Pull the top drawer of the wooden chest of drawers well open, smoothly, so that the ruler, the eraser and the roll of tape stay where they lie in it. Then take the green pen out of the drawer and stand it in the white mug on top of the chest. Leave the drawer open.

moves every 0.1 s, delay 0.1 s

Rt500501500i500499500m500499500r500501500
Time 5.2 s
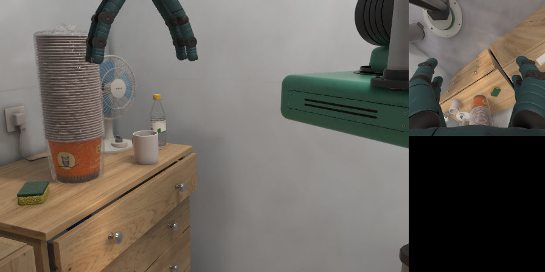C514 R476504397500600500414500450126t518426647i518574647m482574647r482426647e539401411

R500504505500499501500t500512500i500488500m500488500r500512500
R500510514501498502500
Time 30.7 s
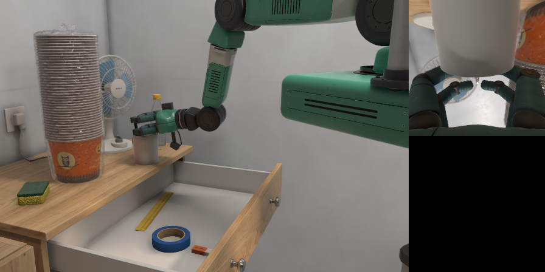C514 R446561538407516534466500406021t519480630i518517630m482517630r482483630e522480496

Rt500470516i500536516m500537516r500464516
Rt500467513i500538510m500539510r500462510
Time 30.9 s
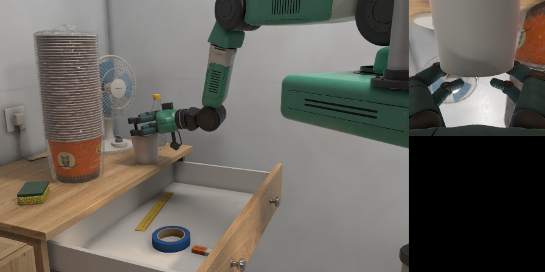C514 R446561538407516534466500406055t519466637i518537641m482537640r482463640e522480496

Rt500469507i500531503m500531503r500469503
Rt500479501
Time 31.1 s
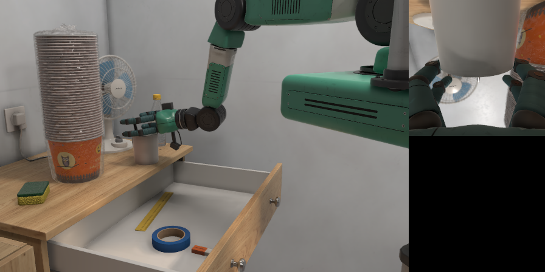C514 R446561538407516534466500406103t519442647i518561647m482562647r482439647e522480496

hold
Rt500496499
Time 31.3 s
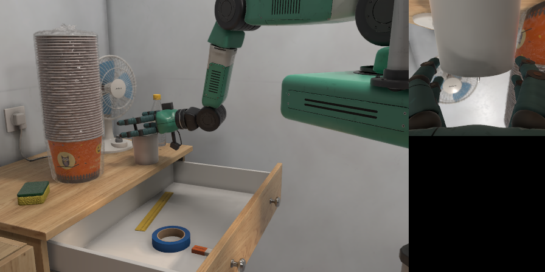C514 R446561538407516534466500406126t519429647i518573647m482574647r482427646e522480496

hold
Rt500499500
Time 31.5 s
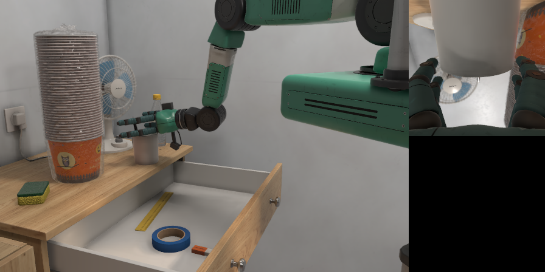C514 R446561538407516534466500406126t519427647i518574647m482574647r482426646e522480496

hold
hold
hold
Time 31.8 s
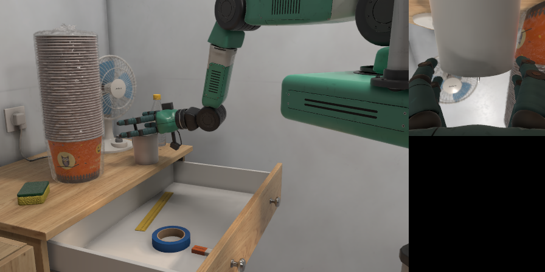C514 R446561538407516534466500406126t519426647i518574647m482574647r482426647e522480496

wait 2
R504498499
R511494496
R522488492
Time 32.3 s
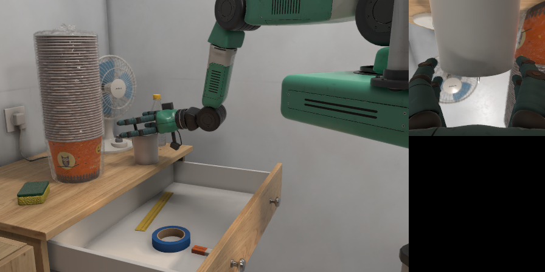C514 R446561538407516534466500406126t519426647i518574647m482574647r482426647e522480496

R534482488
R542476485
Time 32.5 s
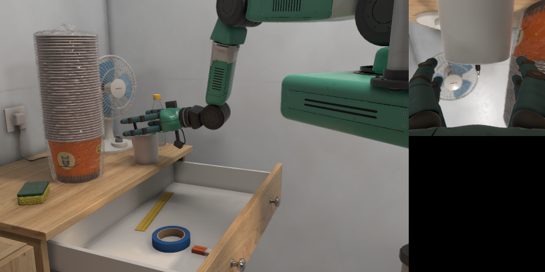C514 R450559537407516534465500406126t519426647i518574647m482574647r482426647e523477497

R546473484
R547473483
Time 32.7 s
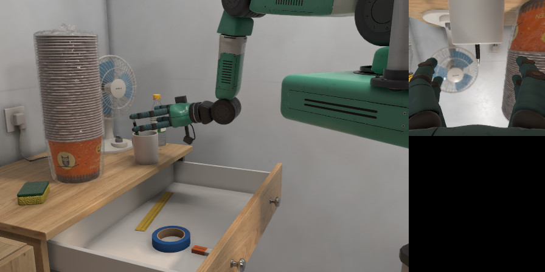C514 R458554534407516534465500406126t519426647i518574647m482574647r482426647e527471499

R545475484500499501500
R538478486
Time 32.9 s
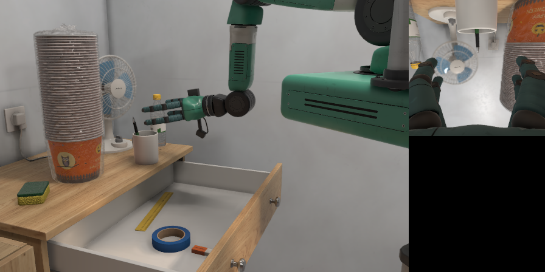C514 R468549531408516534465500406126t519426647i518574647m482574647r482426647e532464500

R529483490
R517490493
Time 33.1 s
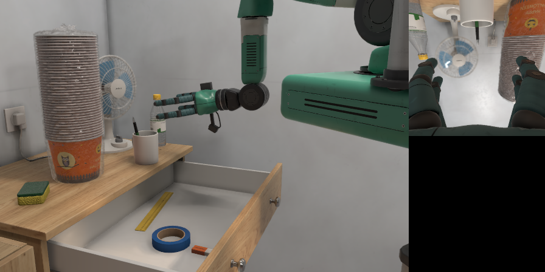C514 R476544528407516534466500406126t519426647i518574647m482574647r482426647e537459502

R508496497
hold
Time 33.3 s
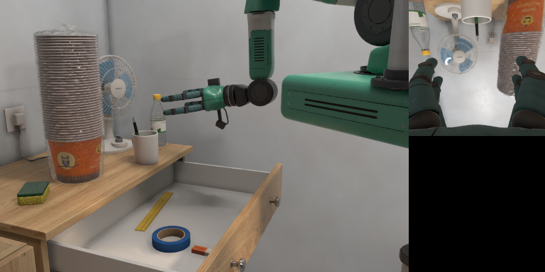C514 R480542526407516534466500406126t519426647i518574647m482574647r482426647e540456503

hold
hold
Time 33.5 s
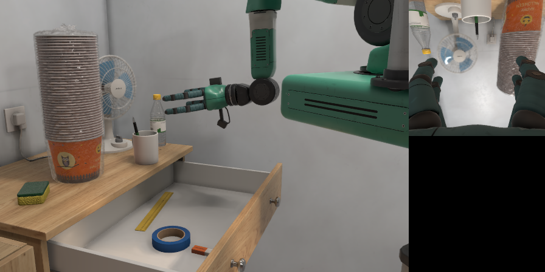C514 R481541526407516534466500406126t519426647i518574647m482574647r482426647e540456503

hold
hold
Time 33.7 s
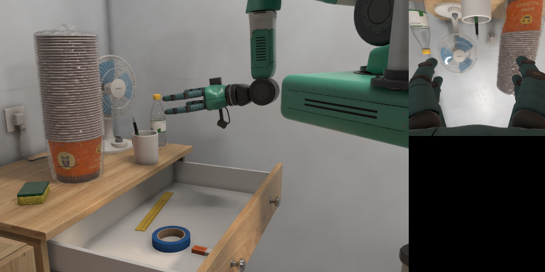C514 R481542526407515534466500406126t519426647i518574647m482574647r482426647e540456503

hold
hold
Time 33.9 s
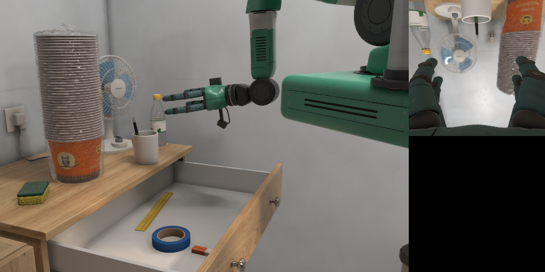C514 R481542526407515534466500406126t519426647i518574647m482574647r482426647e540456503

hold
hold
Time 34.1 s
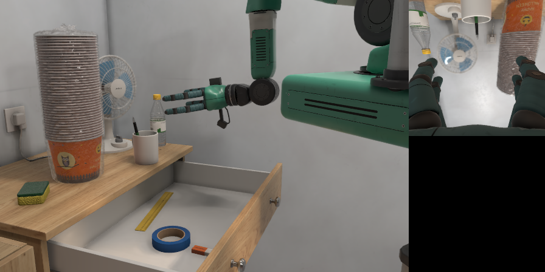C514 R481542526407515534466500406126t519426647i518574647m482574647r482426647e540456503

done
